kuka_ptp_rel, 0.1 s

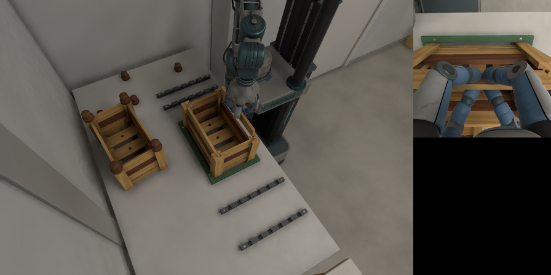R joints -29 -32 -28 133 2 76 13, 305 247 192, 1 0 -100, 71 71 0, 12, tips 0 -15 156, 15 0 156, 0 16 156, -16 0 157. Torso joints 590. Base. Camera 683 710 979, -24 -45 -86, -89 46 1

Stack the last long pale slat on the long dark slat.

PTP_REL {A1 -0.02, A2 0.01, A3 0.13, A4 0.48, A5 -0.04, A6 -0.60, A7 0.06}
GRIP(0.0)
